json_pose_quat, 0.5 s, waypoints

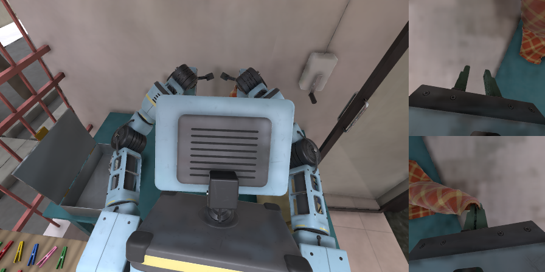R 761 -47 1057, 79 3 -61, 61 1 79, 2. L 752 167 1047, 77 0 -64, -64 -4 -77, 33. Base. Camera -32 17 1569, 67 8 -74, 14 -99 2
{"right": {"position": [0.761, -0.047, 1.057], "rotation": [0.301, 0.626, 0.644, 0.320], "gripper": 0.002}, "left": {"position": [0.752, 0.167, 1.047], "rotation": [0.296, -0.653, 0.626, -0.307], "gripper": 0.033}, "base": [0.000, 0.000, 0.000]}

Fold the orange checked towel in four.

{"right": {"position": [0.761, -0.078, 1.052], "rotation": [0.277, 0.599, 0.671, 0.337], "gripper": 0.000}, "left": {"position": [0.715, 0.142, 1.017], "rotation": [0.248, -0.709, 0.590, -0.295], "gripper": 0.044}}
